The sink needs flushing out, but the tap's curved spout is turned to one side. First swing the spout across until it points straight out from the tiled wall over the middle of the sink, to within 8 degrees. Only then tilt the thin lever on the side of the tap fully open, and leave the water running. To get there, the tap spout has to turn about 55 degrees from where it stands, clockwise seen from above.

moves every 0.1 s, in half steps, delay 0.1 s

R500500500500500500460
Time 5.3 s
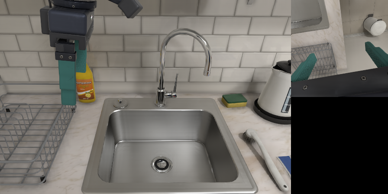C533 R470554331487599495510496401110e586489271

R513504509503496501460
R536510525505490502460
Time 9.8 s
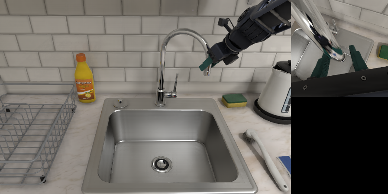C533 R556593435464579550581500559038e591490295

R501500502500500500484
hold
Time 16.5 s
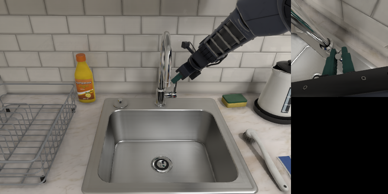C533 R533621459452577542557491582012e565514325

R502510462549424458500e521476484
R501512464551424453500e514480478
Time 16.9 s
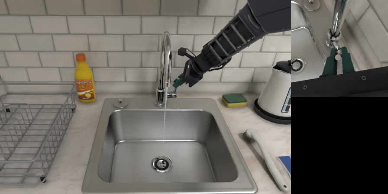C533 R533623453451577542515460591012e568510323

R503516472551444448500
R503516477546452452500
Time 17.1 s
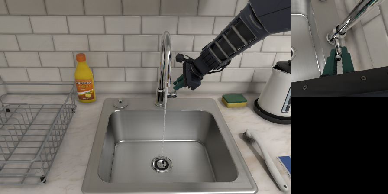C533 R533624451455577545494447584011e568509321

R501512484537464461500
R500510487528474470500
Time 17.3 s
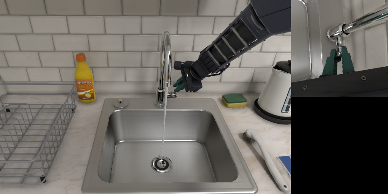C533 R533625449460577550475438575011e568508319

R500506491518484481500
hold
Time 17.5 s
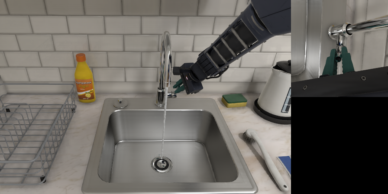C533 R533626449461577551469437571012e568508318

hold
hold
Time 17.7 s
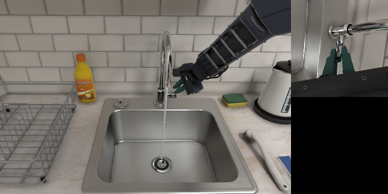C533 R534626449462577551467437570012e568508317

hold
R500500500500500500500
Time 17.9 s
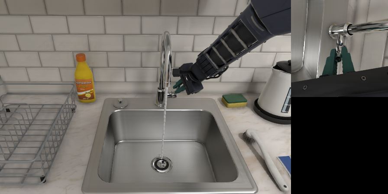C533 R534626449462577551467437570012e568508317

hold
hold
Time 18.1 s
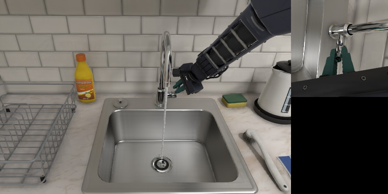C533 R534626449462577551467437571011e568508317

hold
R500500500500500500500
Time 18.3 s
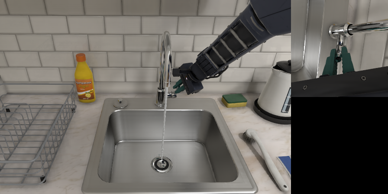C533 R534626449462577551467437571011e568508317

hold
hold
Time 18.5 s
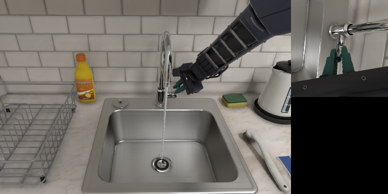C533 R534626449462577551467438571011e568508317

hold
R500500500500500500529
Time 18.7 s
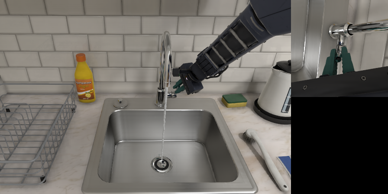C533 R534626449462577551467438571011e568508317

hold
hold
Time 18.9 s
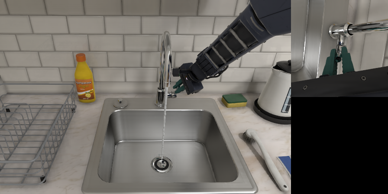C533 R534626449462577551467438571011e568508317

hold
hold
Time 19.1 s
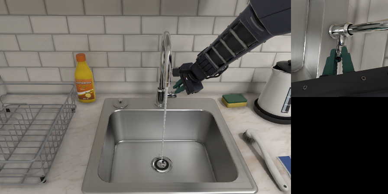C533 R534626449462578551467438571033e568508317

hold
hold
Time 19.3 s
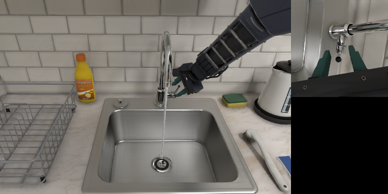C533 R534626449462577551467438571040e568508318

R505490491503500501500
R514476478504500500540
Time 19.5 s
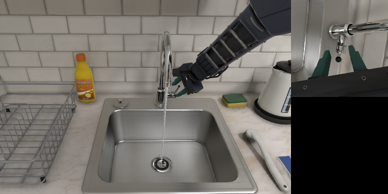C533 R534626449462577551467437571040e568508317

R530456455503500501540
R547438435499500498540
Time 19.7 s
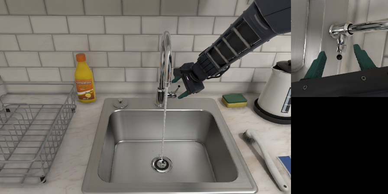C533 R535623446462577552467436570080e571505315

R564430418497500497530e570434418
R572430408e580434411
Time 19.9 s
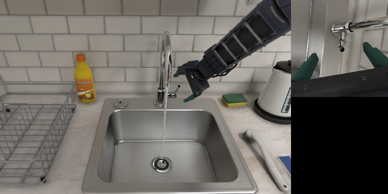C533 R541616438462577551466437570110e576500309

R579438403497500497500e588436409
R582444399497500497500e599438409
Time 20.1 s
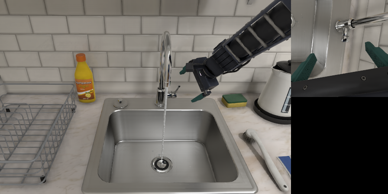C533 R546612433463578551466438570110e583495302

R579452403495500498500
R571462410497500497500
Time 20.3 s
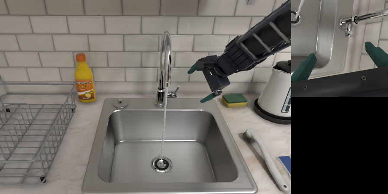C533 R552608425463578550466438571110e591490294

R559472427497500497500
R547480444497500497500
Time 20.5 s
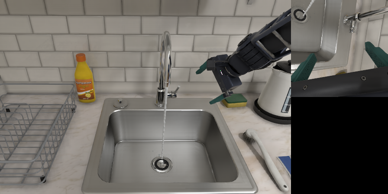C533 R557606418464579550466439571110e599486289

R531486462
hold
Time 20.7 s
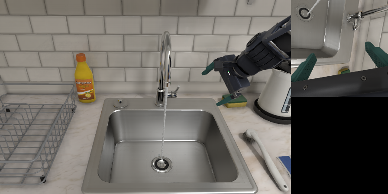C533 R561604414464580549465440572110e604485286

R507498490
hold
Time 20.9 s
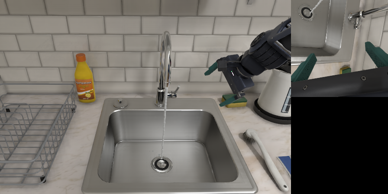C533 R561604413464580549465440572110e606484285

hold
hold
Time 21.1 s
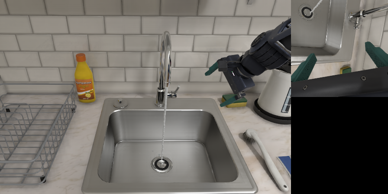C533 R561604413464580548465440572110e606484285

hold
hold
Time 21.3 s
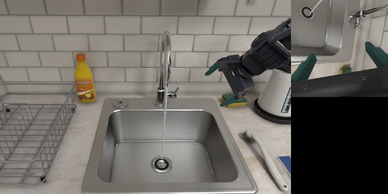C533 R561604413464580548465440572110e606484285

hold
hold
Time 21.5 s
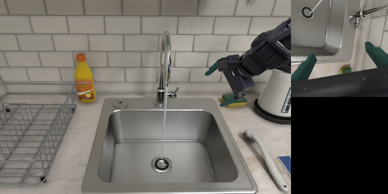C533 R561604413464580548465440572110e606484285

hold
hold
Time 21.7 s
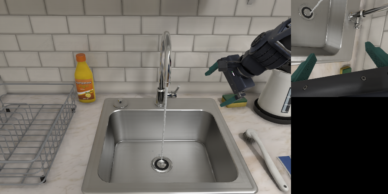C533 R561604413464580548465440572110e606484285

hold
hold
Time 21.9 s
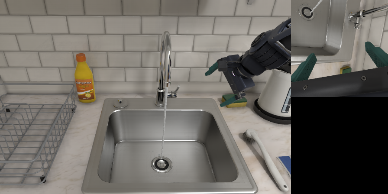C533 R561604413464580548465440572110e606484285

hold
hold
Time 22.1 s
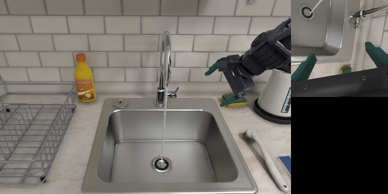C533 R561604413464580548465440572110e606484285

hold
hold
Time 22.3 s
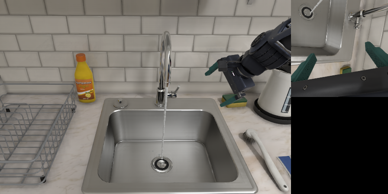C533 R561604413464580548465440572110e606484285

done
